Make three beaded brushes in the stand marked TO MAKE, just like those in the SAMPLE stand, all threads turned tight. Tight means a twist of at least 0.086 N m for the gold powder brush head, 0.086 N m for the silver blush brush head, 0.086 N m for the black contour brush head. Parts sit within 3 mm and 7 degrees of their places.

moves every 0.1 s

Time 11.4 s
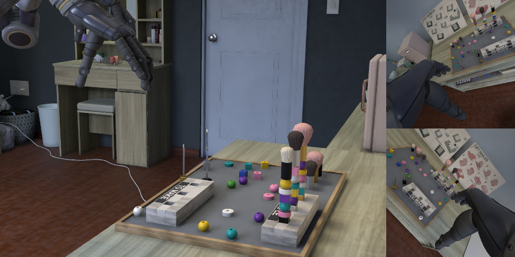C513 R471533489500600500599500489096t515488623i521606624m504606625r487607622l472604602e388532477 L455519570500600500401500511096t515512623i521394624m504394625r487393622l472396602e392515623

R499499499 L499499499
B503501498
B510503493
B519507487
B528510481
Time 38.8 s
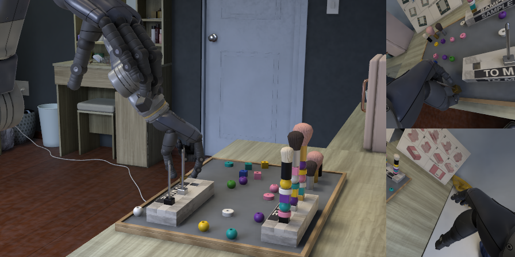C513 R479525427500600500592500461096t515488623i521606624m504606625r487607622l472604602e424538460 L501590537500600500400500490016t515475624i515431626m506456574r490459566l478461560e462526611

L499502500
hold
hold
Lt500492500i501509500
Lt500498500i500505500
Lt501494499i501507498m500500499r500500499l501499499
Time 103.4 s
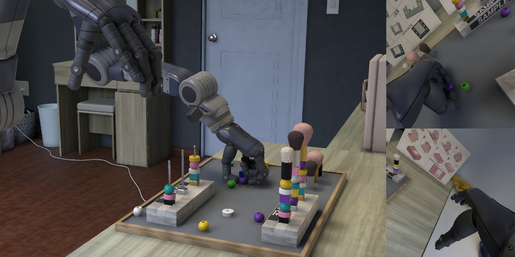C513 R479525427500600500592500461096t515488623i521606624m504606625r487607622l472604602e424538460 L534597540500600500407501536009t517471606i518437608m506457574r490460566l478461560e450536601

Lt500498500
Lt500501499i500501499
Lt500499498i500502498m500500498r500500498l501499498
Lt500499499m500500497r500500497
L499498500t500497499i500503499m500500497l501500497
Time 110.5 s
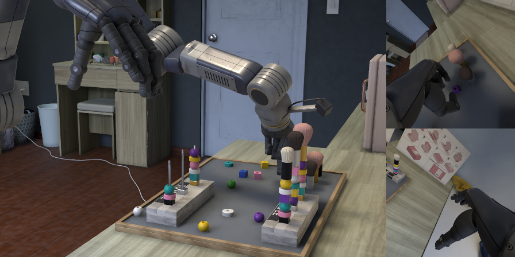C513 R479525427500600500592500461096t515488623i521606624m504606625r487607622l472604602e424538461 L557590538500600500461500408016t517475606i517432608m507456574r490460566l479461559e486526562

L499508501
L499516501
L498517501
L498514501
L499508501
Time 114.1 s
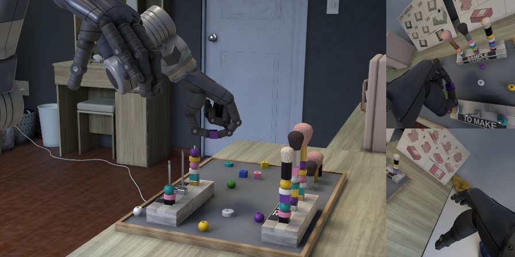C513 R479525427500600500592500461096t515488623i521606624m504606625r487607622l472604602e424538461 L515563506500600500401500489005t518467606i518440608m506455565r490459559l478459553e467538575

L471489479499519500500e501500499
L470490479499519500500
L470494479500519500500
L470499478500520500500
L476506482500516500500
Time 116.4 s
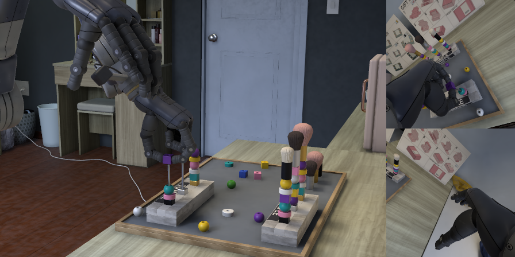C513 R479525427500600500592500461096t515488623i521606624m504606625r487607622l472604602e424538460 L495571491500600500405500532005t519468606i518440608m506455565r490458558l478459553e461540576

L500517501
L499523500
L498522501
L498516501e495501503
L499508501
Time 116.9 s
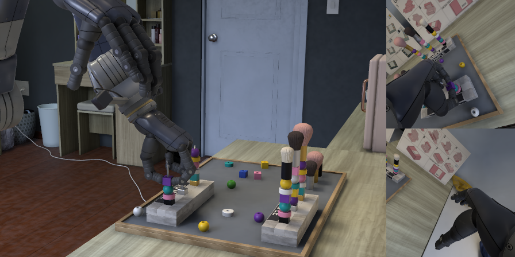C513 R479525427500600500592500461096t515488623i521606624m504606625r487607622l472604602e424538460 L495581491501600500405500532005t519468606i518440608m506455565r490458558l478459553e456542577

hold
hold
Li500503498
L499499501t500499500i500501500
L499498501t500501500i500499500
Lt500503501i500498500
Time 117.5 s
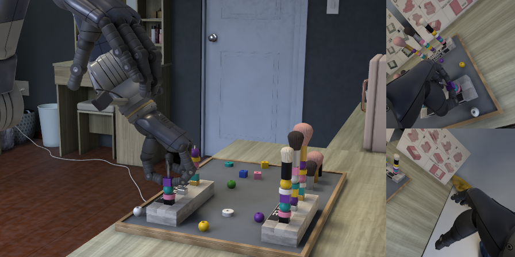C513 R479525427500600500592500461096t515488623i521606624m504606625r487607622l472604602e424538460 L495581491500600500405500532006t519468607i518440608m506455565r490458558l478459553e456542577

L500498500t500504500i500497500
L500496500t500505501i500496500
L499487501t499507500i499491500m500501504r500502503l500500502
L500476501t499505499m500500506r500501505
L504469501500503500500t499503499m500500506l501502503
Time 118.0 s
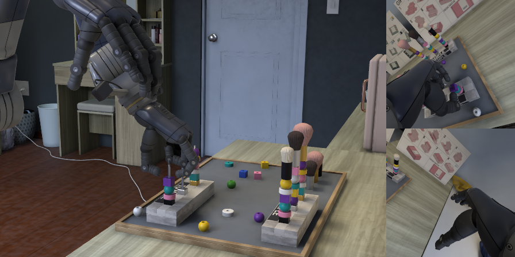C513 R479525427500600500592500461096t515488623i521606624m504606625r487607622l472604602e424538460 L495576491501600500405501532018t518476607i517431608m506456568r490459561l478459554e458541577

L510469502500507500500m500500505r500500504l501502503e521492501
L523483504500511500500t499500500l500501504
L535501505500514501500m500501502r500500502
L540517505500517501500r500500502l500500502
L540528505499518500500m500500501
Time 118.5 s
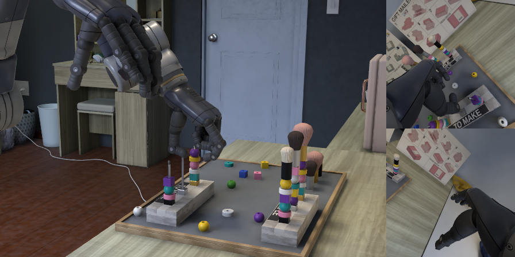C513 R479525427500600500592500461096t515488623i521606624m504606625r487607622l472604602e424538461 L507570493500600500413500549019t517477606i517429608m506456573r490459565l478461559e467537581

L535535504499518499500e516489515
L529538504500517499500
L519533503500512500500
L509526502499507500500
L502515501
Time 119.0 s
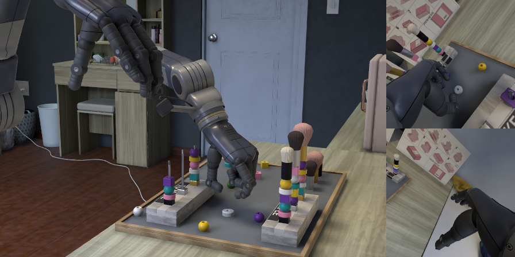C513 R480525427500600500592500461096t515488623i521606624m504606625r487607622l472604602e424538460 L523589494500600500430500572019t517477606i517429608m506456574r490459566l479461559e474532586

hold
hold
hold
hold
hold
hold
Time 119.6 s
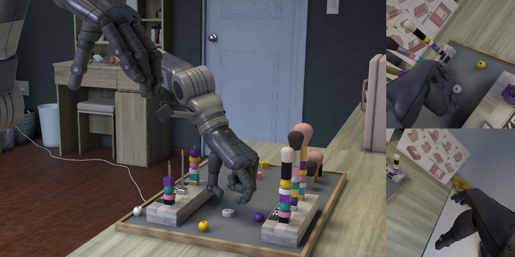C513 R479525427500600500592500461096t515488623i521606624m504606625r487607622l472604602e424538460 L523590494500600500431500572019t517477606i517429608m506456574r490459566l479461559e473533586

L499500499
hold
L499499500
hold
hold
L499508501
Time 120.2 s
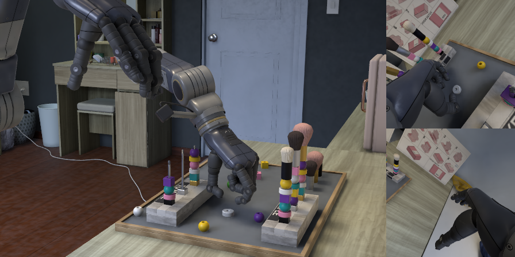C513 R479525427500600500592500461096t515488623i521606624m504606625r487607622l472604602e424538460 L523590494500600500431500572019t517477606i517429608m506456574r490459566l479461559e474533586

L499516501
L499517500
L499514500
L499508501
L499502501
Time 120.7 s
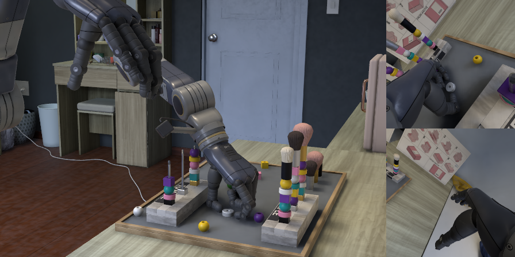C513 R479525427500600500592500461096t515488623i521606624m504606625r487607622l472604602e424538460 L523598494500600499431500572019t517477606i517429608m506456574r490459566l479461559e472534584

hold
hold
Lt501492500i501508500
Lt500497500i500501500
Lt500497499i500503499m500500498r500500498l500500498
Lt500498499i500502499m500500497r500500497l501500497
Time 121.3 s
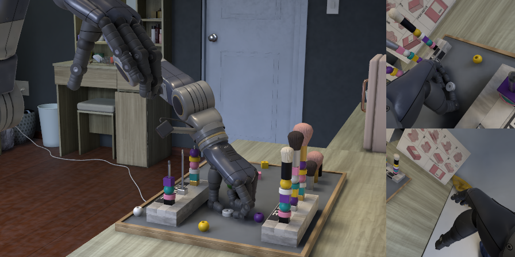C513 R479525427500600500592500461096t515488623i521606624m504606625r487607622l472604602e424538460 L523598494500600500431500572013t517473606i518433607m506456574r490459566l479461559e472534584

Lm500500497
Lm500500497r500500497l501499497
Lt500498500i500502500m500500497r500500497
Li500502500m500500497l500500498
Lt500497500i500502500m500500497r500500497l500500498
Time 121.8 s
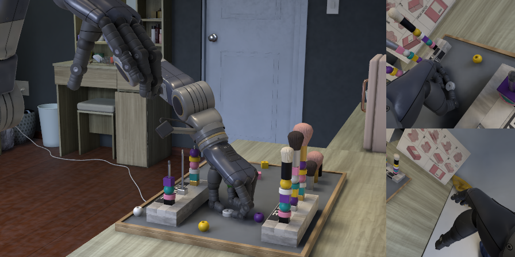C513 R479525427500600500592500461096t515488623i521606624m504606625r487607622l472604602e424538460 L523598494500600500431500572009t517470606i518436607m506456569r490459561l479460555e472534584

L499497500t501497499i501503499m500500497
L499491500m500500497
L499482501m500499498r499499498l500499499
L495472500i500503499e505495506
L487462499e505495506
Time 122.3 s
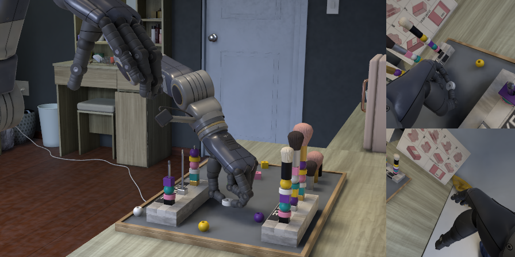C513 R479525427500600500592500461096t515488623i521606624m504606625r487607622l472604602e424538460 L522590494500600500431500572008t518469606i518436607m506455565r490459558l479459553e473533586

L479458498t500497499r500499499
L473458497
L467461496
L464465495
L463471495e499502495
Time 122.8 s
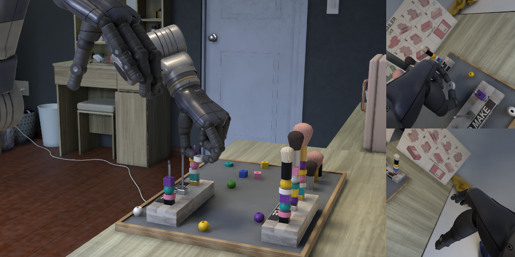C513 R479525427500600500592500461096t515488623i521606624m504606625r487607622l472604602e424538461 L507569492500600499431501572008t518469606i518436607m506455565r490458557l479459552e470534587

L465478496e500502495
L473488498
L484500499
L492505499
hold
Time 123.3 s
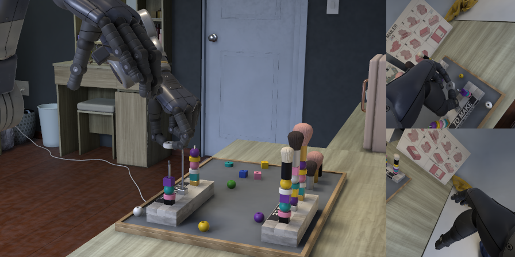C513 R479525427500600500592500461096t515488623i521606624m504606625r487607622l472604602e424538460 L495564491500600500431500572008t518469606i518436607m506455565r490458557l479459552e468536585

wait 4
L500500501
hold
hold
L499500501
hold
L499501501
L498507502
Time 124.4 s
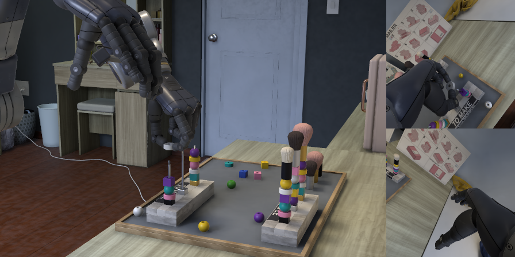C513 R479525427500600500592500461096t515488623i521606624m504606625r487607622l472604602e424538460 L495565491500600500431500572008t518469606i518436607m506455565r490458557l479459552e468536585

L498514502
L498514502
L499511502
L499512501
L499515500t499497500i501504499
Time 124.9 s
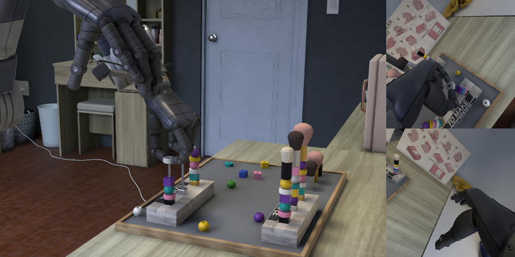C513 R479525427500600500592500461096t515488623i521606624m504606625r487607622l472604602e424538460 L495571492500600500431500572008t518469606i518436607m506455565r490458557l479459552e464537587

L499516500
L499515501
L499510501
hold
hold
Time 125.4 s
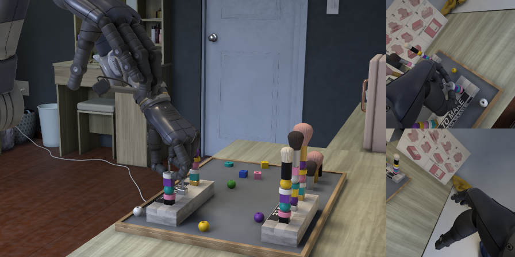C513 R479525427500600500592500461096t515488623i521606624m504606625r487607622l472604602e424538460 L495578492500600500431500572008t517469606i518437607m506455565r490458557l479459552e462538588

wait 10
Lt500498499i500502499
L499499501t500499500i500501500
L499498501t500501500i500499500
Lt500503501i500497500
L499498500t500504500i500496500
L499496500t500506501i500495500m500500501r500500501l500500501
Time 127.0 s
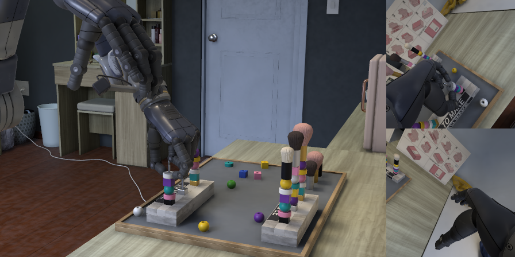C513 R479525427500600500592500461096t515488623i521606624m504606625r487607622l472604602e424538460 L495577492500600500431500572013t517472607i518433608m506455565r490458557l479459552e462538588

L499487500t500504500i499497500m500501505r500500502l500502503
L501477500500501500500t500502499m500500506r500502506l501503503e512495498
L505470495500504500500m500500506l500501505e523491494
L511469489500508500500m500501505r500500504l500500503
L519482480500510500500m500501503r500500502l500499503
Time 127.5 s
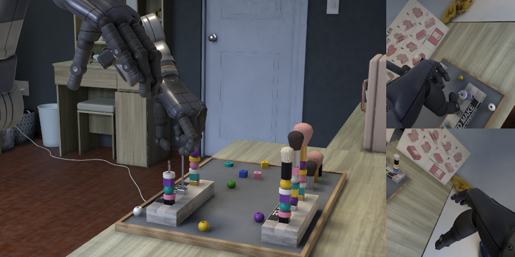C513 R479525427500600500592500461096t515488623i521606624m504606625r487607622l472604602e424538460 L498566489500600500435500576017t517475606i517431608m506456572r490460563l478461557e471534585

L525500474500511500500r500500502
L525520474500511500500m500500501r500500502
L521534479499511500500r500500502
L514543486499512500500e508495492
L509545492499511499500e505497494
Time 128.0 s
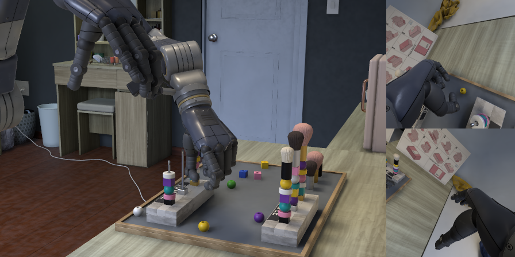C513 R479525427500600500592500461096t515488623i521606624m504606625r487607622l472604602e424538460 L510580476499600500455499589016t517475606i517431608m506457574r490460566l478461559e482528577

L504539497499508499500e501500496
L501529501l500500501
L499515502
hold
L499500501
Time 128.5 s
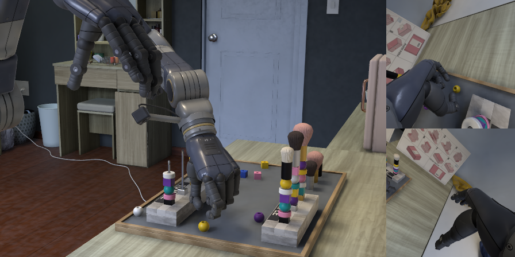C513 R479525427500600500592500461096t515488623i521606624m504606625r487607622l472604602e424538460 L511590476500600500459500591017t517475606i517431608m506457574r490460566l478461560e482529576

hold
L499501500
L500508500500501500500
L500516500
L499518501
L499514501
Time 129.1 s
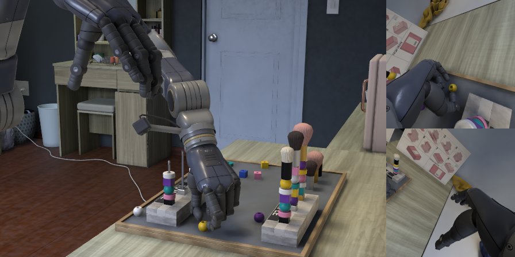C513 R479525427500600500592500461096t515488623i521606624m504606625r487607622l472604602e424538460 L511595476500600500460500592017t517475606i517431608m506457574r490460566l478461560e481530574

L499507501
L499502501
hold
hold
Lt501495500i501505500
hold
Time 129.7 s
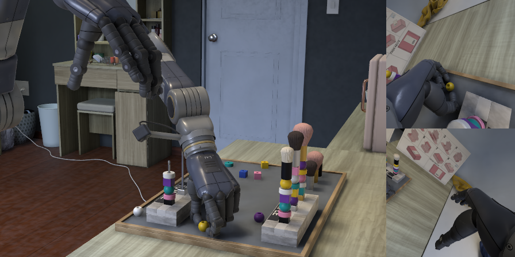C513 R479525427500600500592500461096t515488623i521606624m504606625r487607622l472604602e424538460 L511598476500600500460500592013t517473606i517433608m506457574r490460566l478461560e481530574

Li500505500
Lt500498500i500505500
Li501505500
Lt500499500
Lt500501500i500501500
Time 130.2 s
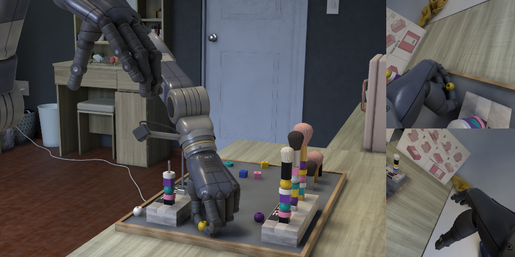C513 R479525427500600500592500461096t515488623i521606624m504606625r487607622l472604602e424538460 L511597476500600500460500592007t518470606i519439608m506457574r490460566l478461560e481530574

Lt500499499i500502499m500500499r500500499l501500499
L499499500t500498499m500500497r500500497l501500497
L499497500t500496499i500503499
L499492501m500500497r500500497
L500483501i500504499m500500497r500500497l500500498
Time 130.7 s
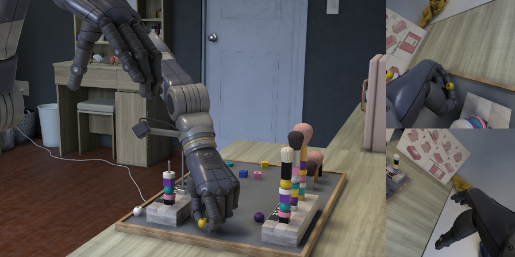C513 R479525427500600500592500461096t515488623i521606624m504606625r487607622l472604602e424538460 L511595476500600500460500592006t518469606i518439608m506457571r490460563l479461557e481530574

L498473502m500500497l500500498e506494506
L496463504i501504498m500500497r500500497l500499498e507493509
L492457508m500500497r500499498l500499498e505494511
L488455511e503495513
L483458515e500497515
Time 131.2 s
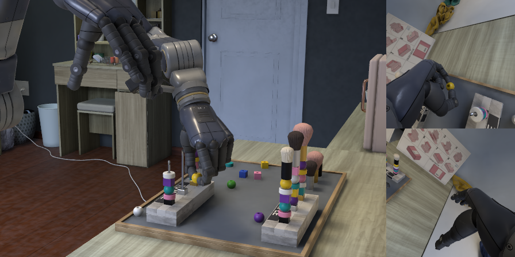C513 R479525427500600500592500461096t515488623i521606624m504606625r487607622l472604602e424538461 L507574479500600499460501592005t518468606i518440608m507456566r490459560l479460554e483527580

L479462520e496499517
L477470523e492501518
L476479523e489504518
L480491519e488505514
L488503512e489504509
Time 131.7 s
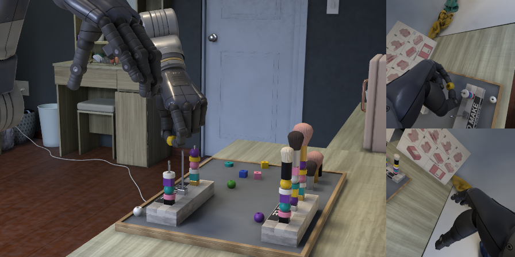C513 R479525427500600500592500461096t515488623i521606624m504606625r487607622l472604602e424538460 L497562490500600499460501592005t518468606i518440608m507457566r490459560l479460554e477529590

L494508505e493502504
L497505501e498501501
hold
hold
hold
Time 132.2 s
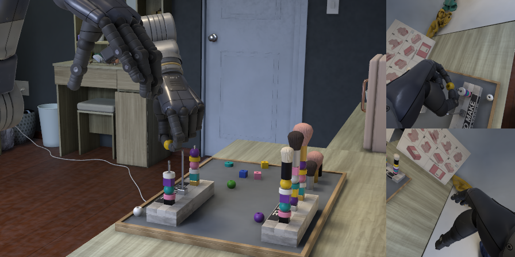C513 R479525427500600500592500461096t515488623i521606624m504606625r487607622l472604602e424538461 L496564491500600500460500592005t518468606i518440608m507457566r490459560l479460554e475530591

L499507501
L499513501
L499513501
L499510501
L499509500
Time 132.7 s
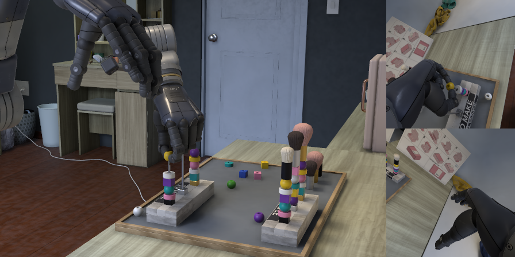C513 R479525427500600500592500461096t515488623i521606624m504606625r487607622l472604602e424538461 L495570491500600500460500592005t518468606i518440608m507457566r490459560l479460554e473531592

L499510500
L499512501
L499512501
L499508500
hold
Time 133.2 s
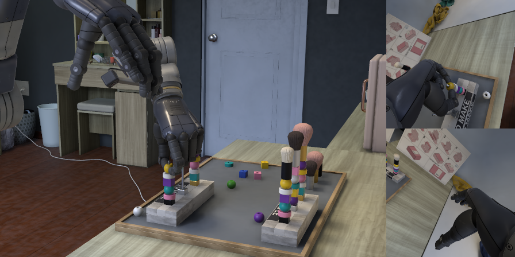C513 R479525427500600500592500461096t515488623i521606624m504606625r487607622l472604602e424538461 L496576491500600500460500592005t518468606i518440608m507457566r490459560l479460554e471532592

hold
L499499501
Lt500498499i500503499m500499500r500499499
Lt500501503i499500504
Lt501511513i497484516m500500502r500500501
